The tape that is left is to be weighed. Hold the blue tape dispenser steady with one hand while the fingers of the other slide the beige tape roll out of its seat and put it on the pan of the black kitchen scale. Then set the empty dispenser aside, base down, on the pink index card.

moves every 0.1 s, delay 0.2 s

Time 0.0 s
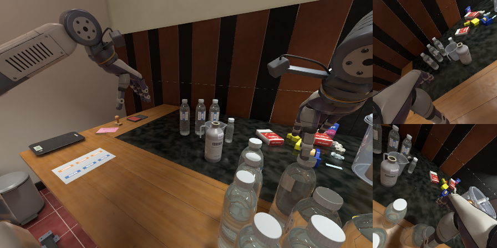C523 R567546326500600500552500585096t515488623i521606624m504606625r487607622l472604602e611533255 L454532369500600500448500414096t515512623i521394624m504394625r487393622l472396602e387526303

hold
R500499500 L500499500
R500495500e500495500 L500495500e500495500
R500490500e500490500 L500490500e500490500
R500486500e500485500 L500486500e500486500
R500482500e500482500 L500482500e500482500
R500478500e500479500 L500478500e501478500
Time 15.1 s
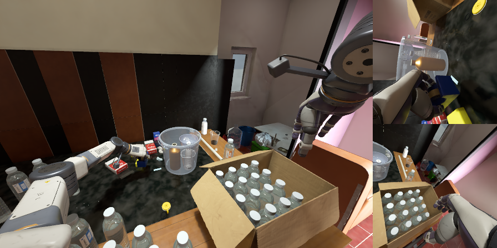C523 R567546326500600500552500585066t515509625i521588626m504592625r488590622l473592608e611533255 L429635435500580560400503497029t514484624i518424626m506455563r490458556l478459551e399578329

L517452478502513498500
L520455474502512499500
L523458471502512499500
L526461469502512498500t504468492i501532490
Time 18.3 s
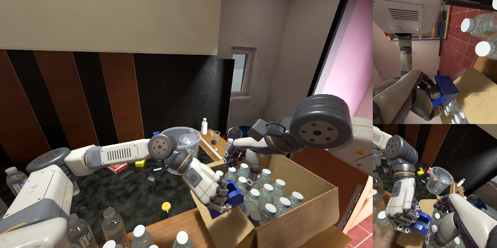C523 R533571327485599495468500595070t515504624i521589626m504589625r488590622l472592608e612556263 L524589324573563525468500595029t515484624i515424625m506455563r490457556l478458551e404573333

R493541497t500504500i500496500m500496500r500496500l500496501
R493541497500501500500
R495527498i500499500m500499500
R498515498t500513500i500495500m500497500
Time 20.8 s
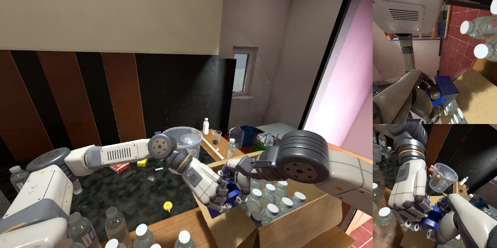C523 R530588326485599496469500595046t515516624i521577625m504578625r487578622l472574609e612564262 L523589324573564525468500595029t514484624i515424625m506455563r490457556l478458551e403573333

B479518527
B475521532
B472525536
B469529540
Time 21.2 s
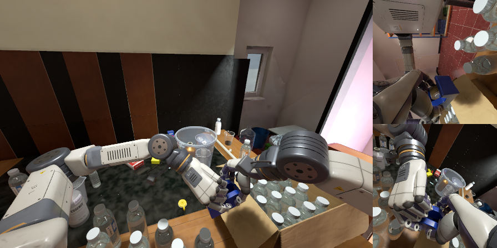C523 R530588326485599495469500595046t515516624i521577625m504578625r487578622l472574609e614564261 L523589324573563525468500595029t514484624i515424625m506455563r490457556l478458551e406573335

B466534544
B464538548
B463542550
B462547553
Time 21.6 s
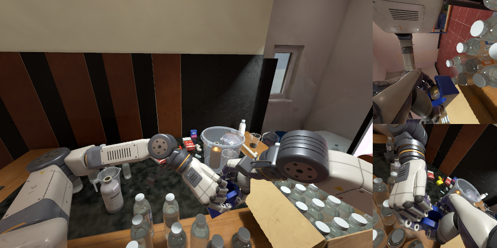C523 R530588326485599495469500595046t515516624i521577625m504578625r487578622l472574609e612564262 L524589324573563525468500595029t514484624i515424625m506455563r490457556l478458551e403573333

Lt503468491 B461551557
B462555559
B463560561
B464563561
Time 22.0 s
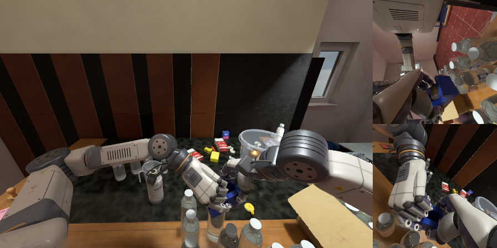C523 R530587326485599496469500595046t515516624i521577625m504578625r487578622l472574609e612564262 L524589324573563525468500595029t514484624i515424625m506455563r490457556l478458551e403573333

B466566562
B469568563
B472569564
B475571564
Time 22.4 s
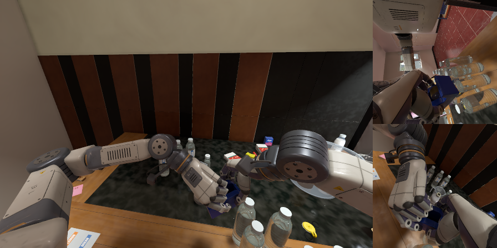C523 R531587326485599495469500595046t515516624i521577625m504578625r487578622l472574609e613564262 L524589324573563525468500595029t514484624i515424625m506455563r490457556l478458551e404573333

B480571562
B483571562
B486568560
B490566559
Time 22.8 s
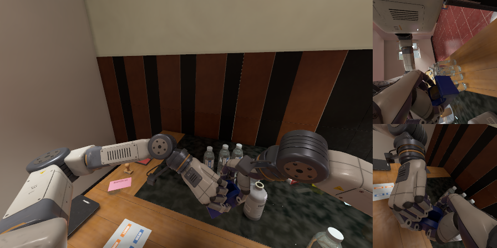C523 R531588326485599495469500595046t515516624i521577625m504578625r487578622l472574609e613564262 L524589324574563525468500595029t514484624i515424625m506455563r490457556l478458551e404573333

B494563556
B497560553
B499557551
B501552548
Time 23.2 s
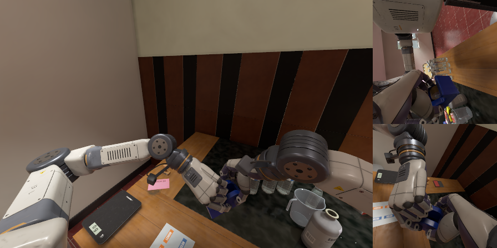C523 R531587326485599495469500595046t515516624i521577625m504578625r487578622l472574609e613564262 L524589324574563525468500595029t514484624i515424625m506455563r490457556l478458551e404573333

B503547544
B504542539
B505537535
Rt501532491r501495499 B505531531
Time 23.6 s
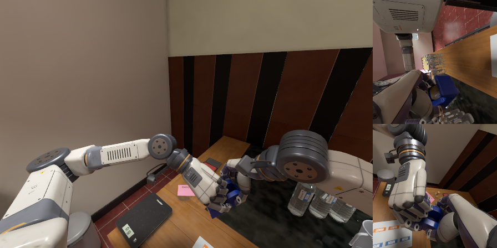C523 R531587326485599495469500595046t515516624i521577625m504578625r487578622l472574609e613564262 L524589324574563525468500595029t514484624i515424625m506455563r490457556l478458551e404573333

B505527527
B505522522
B504517517
B502511512
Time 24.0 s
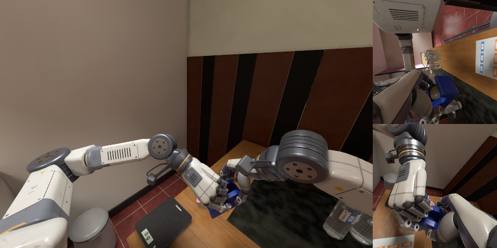C523 R531587326485599495469500595046t515517624i521578625m504578625r488578622l472574609e613564262 L524589324574563525468500595029t514484624i515424625m506455563r490457556l478458551e404573333

B501506507
hold
hold
hold
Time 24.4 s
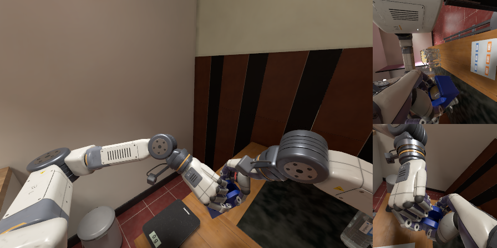C523 R531587326485599495469500595046t515517624i521578625m504578625r488578622l472574609e613564262 L524589324574563525468500595029t514484624i515424625m506455563r490457556l478458551e404573333

hold
hold
hold
hold
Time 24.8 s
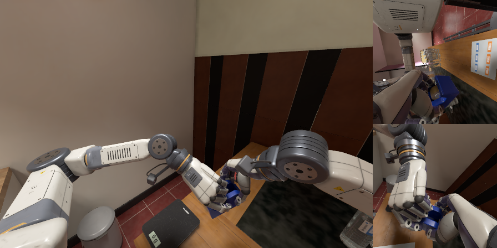C523 R531587326485599496469500595046t515517624i521578625m504578625r488578622l472574609e613564262 L524589324573563525468500595029t514484624i515424625m506455563r490457556l478458551e404573333

hold
L500500500t501480496i502520496
Lt500497500i500503500
Lt500502500i500498500
Lt500503500i500496500
Lt500507500i500493500m500500502r500501501l500501501
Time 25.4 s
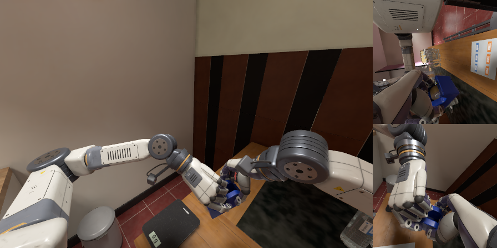C523 R531588326485599496469500595046t515517624i521578625m504578625r488578622l472574609e613564262 L524589324573563525468500595031t514486624i515423626m506455563r490457556l478458551e404573333

Li500493500m500501506r500501502l501502503
Lt500503500i500497500m500502507r500502506l501502505
Lm500501507r500501504l500500504
L497500499t500498500m500500506r500501507l500500503
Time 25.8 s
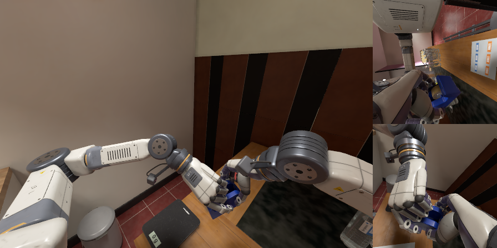C523 R531588326485599495469500595046t515517624i521578625m504578625r488578622l472574609e613565262 L524589324573563525468500595041t514492624i515415626m506456567r490458557l479460553e404573333

L491499497501501498500r500501505
L486498495502501496500r500501503l500500502
L483498494502501495500r500500502
L485499495501501496500l500500502
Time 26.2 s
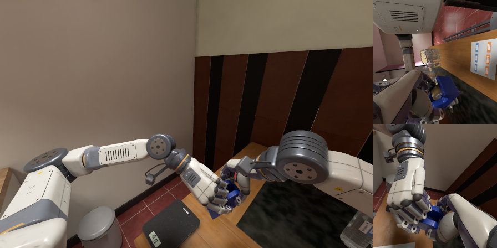C523 R530588326485599496469500595046t515517624i521578625m504578625r488578622l472574609e612564262 L521589323575562525469499595039t514491624i515416626m506457574r490460565l478460557e399572330

L492500498
Lt501500500
L501500500500500500500
Lt500496500i500504500
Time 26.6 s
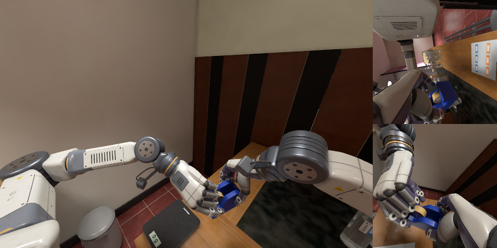C523 R531588326485599496469500595046t515517624i521578625m504578625r488578622l472574609e613564262 L517588322578558525470500595039t514490624i515416626m506456574r490459566l478460559e395571326

Lt500496500
Lt500496500i500505500
Lt500496500i500505500
Li500505500
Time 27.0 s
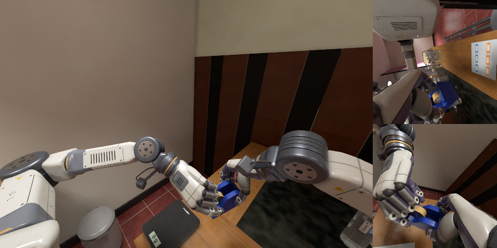C523 R531588326485599496469500595046t515517624i521578625m504578625r488578622l472574609e613564262 L517588322578558525469500595034t515487625i515419626m506456574r490459566l478460559e395571326

Lt500497500i500506500
Lt500496500i500506500
Lt500496500i500506500
Lt500496500i500506500
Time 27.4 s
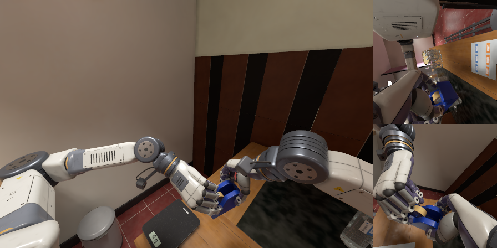C523 R531588326485599496469500595046t515517624i521578625m504578625r488578622l472574609e613564262 L517588322578558525469500595027t515484624i515426626m506456574r490459566l478460559e394571326

Lt500495500i500506500
Lt500495500i500506500
Lt500495500i500506500
Lt500495500i500506500
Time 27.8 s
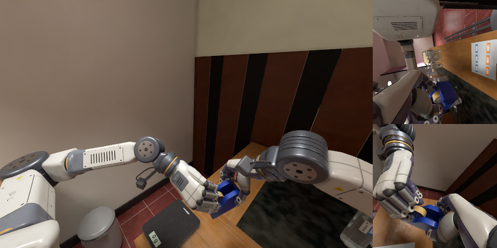C523 R531588326485599496469500595046t515517624i521578625m504578625r488578622l472574609e613564262 L517588322578558525469500595018t515478625i515433626m506457574r490459566l478460559e394571326

Lt500495500i501507500
Lt500495500i501507500
Lt500495500i501507500
Lt500495500i501507500
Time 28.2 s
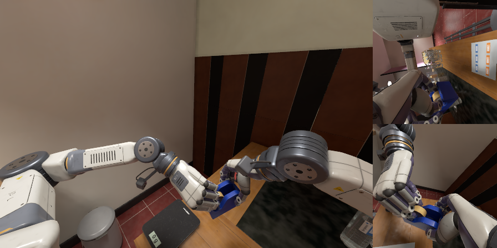C523 R531588326485599496469500595046t515517624i521578625m504578625r488578622l472574609e613564262 L517588322578558525469500595010t515473625i515439626m506457574r490459566l478460559e395571326

Lt500495498i501507497r500500499
Lt501488496i502513494m500500497r500500497l501500498
Lt502481494i503517492
Lm500500497r500500497l501499497
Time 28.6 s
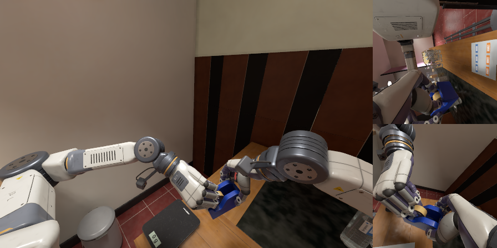C523 R531588326485599496469500595046t515517624i521578625m504578625r488578622l472574609e613564262 L517588322578558525469500595006t515471625i516444626m506456574r490459566l478460559e394571326

Lm500500497r500500497
Lm500500497l500500498
Lm500500497r500500497l500500498
hold
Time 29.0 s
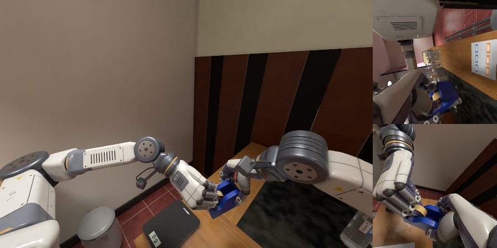C523 R531588326485599496469500595046t515517624i521578625m504578625r488578622l472574609e613564262 L517588322578558525469500595004t515470624i516445625m506456570r490459562l479460556e395571326

L499498500m500500497r500500497l500499498
L498493499
L495486498m500500497r500499497l500499498
L492480497
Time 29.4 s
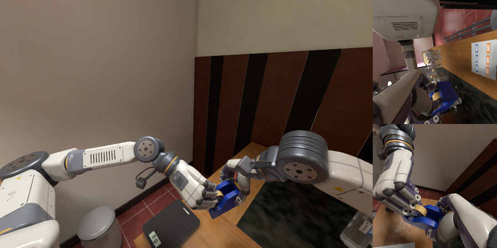C523 R531588326485599496469500595046t515517624i521578625m504578625r488578622l472574609e613564262 L516587322578558525469500595004t515470624i516445625m506456566r490460559l479459553e394571326

L488475496
L481474494m500499498r499499499l500500499
L480478493
L488488496
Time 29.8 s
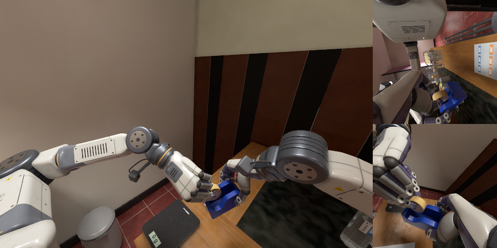C523 R531588326485599496469500595046t515517624i521578625m504578625r488578622l472574609e613564262 L511578320578558525469499595004t515470624i516445625m507456564r490459557l478458552e391567322

L497496499
hold
hold
hold
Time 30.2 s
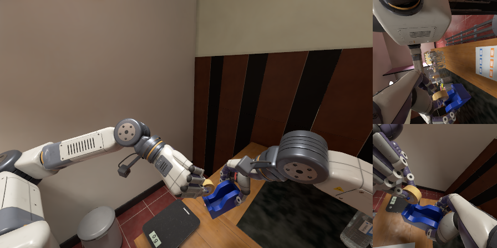C523 R531588326485599496469500595046t515517624i521578625m504578625r488578622l472574609e613565262 L508574319578558525469500595005t515470624i516445625m507455563r490458556l478458551e389566320

L478506497498497504500
L459514497495493508500
L456524504494492509500
L465533514494492509500
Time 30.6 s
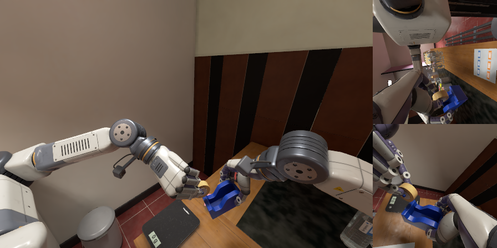C523 R530588326485599495469500595046t515517624i521578625m504578625r488578622l472574609e612564262 L499577319573563527465501594005t515470624i516445625m507455563r490458556l478458551e381563311

L475541523493492510500
L484545527493492510500t504482494i503516494r500499499
L489546529494492510500
L491546528494492510500
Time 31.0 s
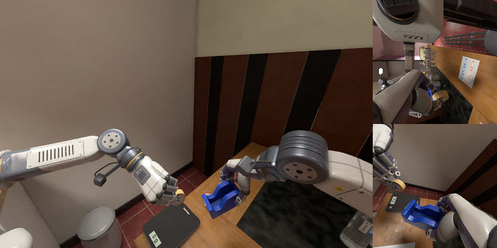C523 R531588326485599496469500595046t515517624i521578625m504578625r488578622l472574609e613564262 L488594327561574528454504589005t515470624i517444625m507455563r490458556l478458551e377559302

L493546527494492510500
L496547527495492510500
L499548526495492510500t502484495i502518492
L500549526494492510500
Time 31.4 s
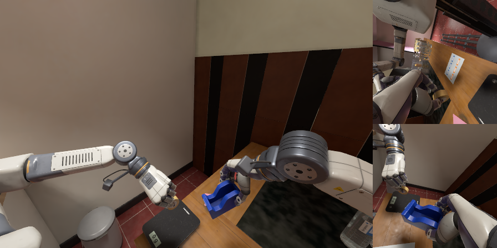C523 R531588326485599496469500595046t515517624i521578625m504578625r488578622l472574609e613564262 L484614339546584527444505582004t516469624i518443626m507455563r490457556l478458551e381563309

L501549524494492510500
L501550522495491510500
L502550518495491509500e518518519
L502549515495492509500
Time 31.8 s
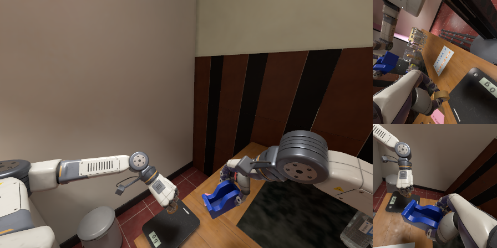C523 R531588326485599496469500595046t515517624i521578625m504578625r488578622l472574609e613564262 L484636349531592523434503575004t515469624i520444626m507455563r490457556l478458551e388572318

L502541510496494508500
L501532504497495506500t505484495
L500516501
L500505500
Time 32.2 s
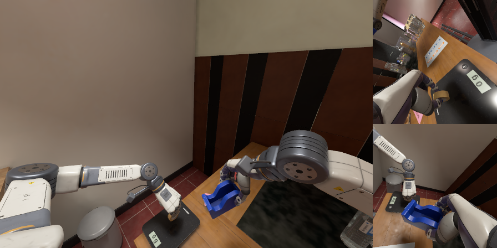C523 R531588326485599496469500595046t515517624i521578625m504578625r488578622l472574609e613564262 L484653353519596519427501569004t515469624i520444626m507455563r490457556l478458551e393578324

L500500500500500500500
hold
hold
L500501500
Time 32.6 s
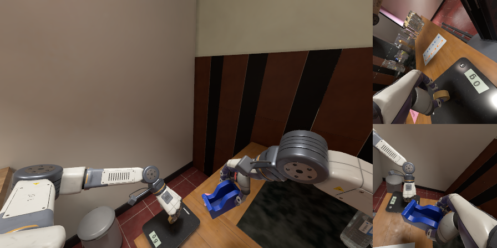C523 R531588326485599496469500595046t515517624i521578625m504578625r488578622l472574609e613564262 L484656353517597519426500567004t516469624i520444626m507455563r490457556l478458551e395580325

L500502500
L500504499t505483495i499518493
L500504500
L500504500
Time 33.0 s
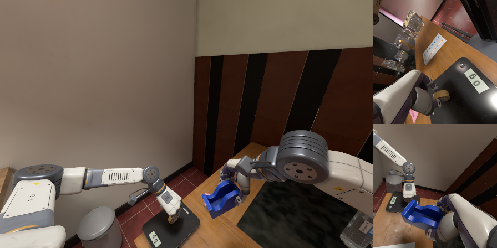C523 R531588326485599496469500595046t515517624i521578625m504578625r488578622l472574609e613564262 L484657353517597519426500567004t517469624i520444626m507455563r490457556l478458551e395580325

L500504500
L500504499
R500500500 L500500500
hold
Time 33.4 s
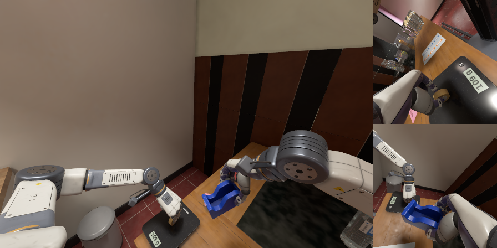C523 R531588326485599496469500595046t515517624i521578625m504578625r488578622l472574609e613564262 L484658354517597519426500567004t519469624i519444626m507455563r490457556l478458551e395581325

L500500500
hold
hold
hold
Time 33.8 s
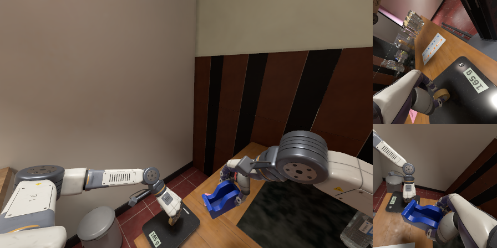C523 R531588326485599496469500595046t515517624i521578625m504578625r488578622l472574609e613565262 L484658353517597519426500567004t519469624i519444626m507455563r490457556l478458551e395581325

Lt501486496i500516494
Lt501494499i500507498
Lt500501500i501499500
Lt500503500i501497500
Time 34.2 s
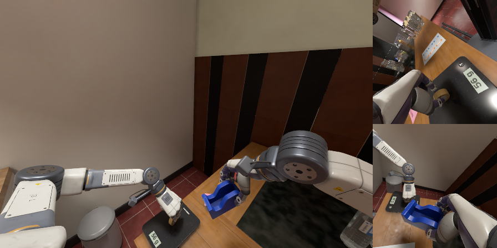C523 R531588326485599496469500595046t515517624i521578625m504578625r488578622l472574609e613565262 L484658353517597519426500567005t519470625i517444626m507455563r490457556l478458551e395581325

Lt500504500i501495500
Lt498509500i499487499m500501504r500501504l500501503
Lt497506500i498489499m500501506
Lt497501500i497493500m500500506r500502507l501502506
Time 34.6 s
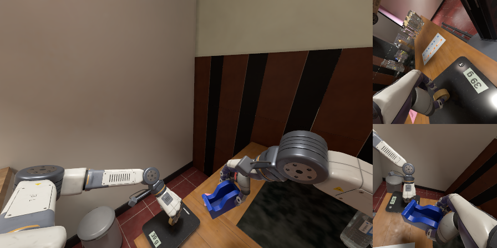C523 R531588326485599496469500595046t515517624i521578625m504578625r488578622l472574609e613565262 L484658353517597519426500567013t519475625i518437626m507455563r490458556l478459551e395581325

L500499500t498500500i498496500m500500506r500501504
L500489500t499506500i499492500m500500505l500500503
R500500501 L499477499t499507500m500501504r500500502l500500502
R505510513500502502500 L498464498m500500503r500500502
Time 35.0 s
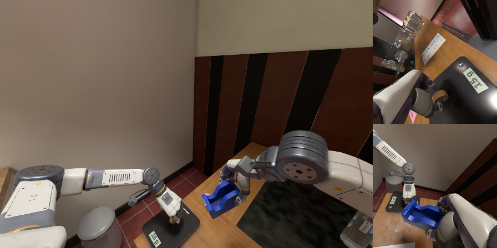C523 R531588326485599496469500595046t515517624i521578625m504578625r488578622l472574609e613565262 L484656353517597519426500567021t516479625i515427626m507456572r490459563l478461557e395580325

R511522530500505504500 L498456497r500500502
R514531540499507505500 L497453497r500500502l501500501
R514534541499507505500 L496454497
R514535541500507506500 L495453496
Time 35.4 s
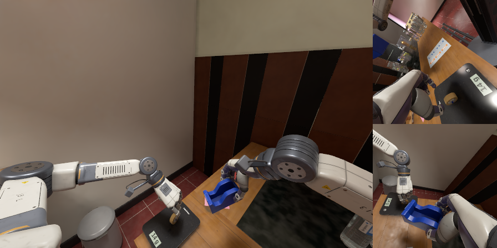C523 R534596337481598496475499597046t515517624i521578625m504578625r488578622l472574609e611570263 L483639353517597519426500567029t515484625i515422626m507456574r490459565l478461559e391574322

R514535539500507506500 L495454495
R513536538500507505500 L497468496
R513538538500508505500t500531492m501491499r499495499 L499487499
R512539537500508505500 L500499501
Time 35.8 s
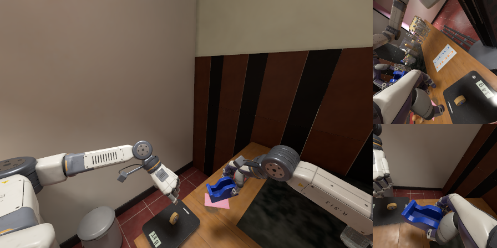C523 R540611354473596497485499599046t515517624i521578625m504578625r488578622l472574609e607579266 L481621351517597519426500567029t515484625i515422626m507456574r490459566l479461559e388570320

R512540535500507506500
R511541533501507506500
R511543531501508506500
R510544529500508505500
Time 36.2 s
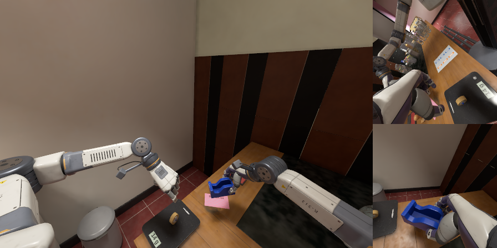C523 R545628368465594500495499600046t514517624i521578626m504578626r486578621l472574609e600588270 L481621351517597519426500567029t515484625i515422626m507456574r490459566l479461559e388570319

R509546526500507505500
R507548522500507505500
R506549518500507505500
R503542511500506504500
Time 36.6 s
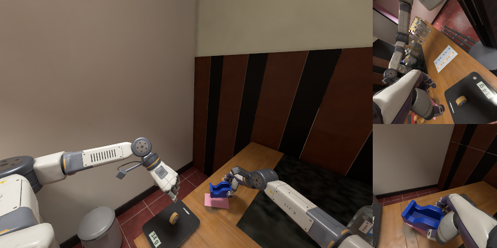C523 R548648380458591503506500600046t514517624i521578626m504578626r486578621l472574609e588597274 L481621351517597519426500567029t515484625i515422626m507456574r490459566l479461559e388570319

R502533505501505503500e482510504
R500518502501503502500
R501506501
hold
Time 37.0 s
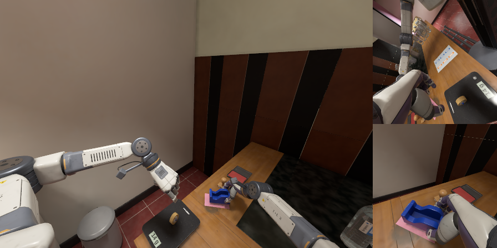C523 R550662383454589506512500599046t514517624i521578626m504578626r486578621l472574609e579601276 L481621351517597519426500567029t515484625i515422626m507456574r490459566l479461559e388570319

hold
Rt502531492i500482496r501495499
hold
R500498500
hold
R500498500
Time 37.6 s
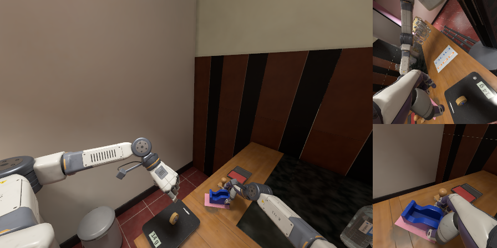C523 R549662383454589506513500599046t514517624i521577625m504578626r487578621l472574609e579601276 L481621351517597519426500567029t515484625i515422626m507456574r490459566l479461559e388570319

hold
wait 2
R499499500500500501500t503531492m500491498
R497500500500501502500
R495501499e502499500
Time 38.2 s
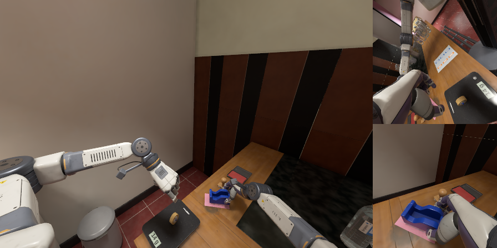C523 R549662383454588506513500599046t514517624i521577625m504578626r487578621l472574609e579601276 L481621351517597519426500567029t515484625i515422626m507456574r490459566l479461559e388570319

R495501499501500502500e503498500
R496500499501500502500e502499500
R496501499500501502500e501499500
R496502499500500502500e500499500
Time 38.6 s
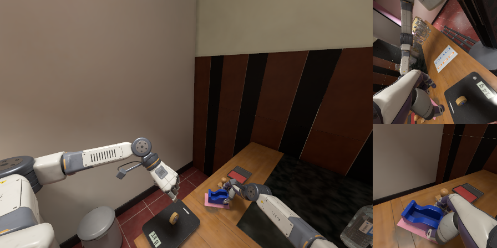C523 R547662383451587507513500599046t515517624i521577625m504578626r487578621l472574609e580601276 L481621351517597519426500567029t515484625i515422626m507456574r490459566l479461559e388570319

R498502500e499499500
R499502500500500501500e499500501
R499502500e499500500
R500503500
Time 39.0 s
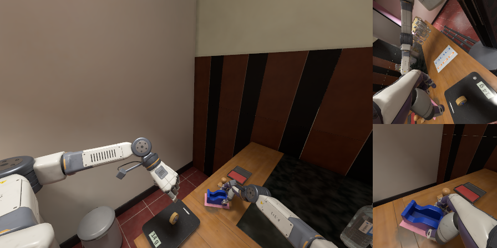C523 R546663383450586507514500599046t515517624i521577625m504578626r487578621l472574609e579601277 L481621351517597519426500567029t515484625i515422626m507456574r490459566l479461559e388570319

R500504500
R500504499
R500500500
hold
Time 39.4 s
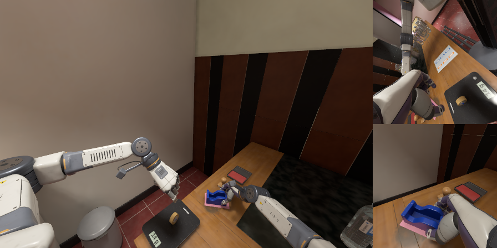C523 R546664383449586507514500599046t515516624i521577625m504578625r487578621l472574609e578601277 L481621351517597519426500567029t515484625i515422626m507456574r490459566l479461559e388570320

hold
hold
hold
hold
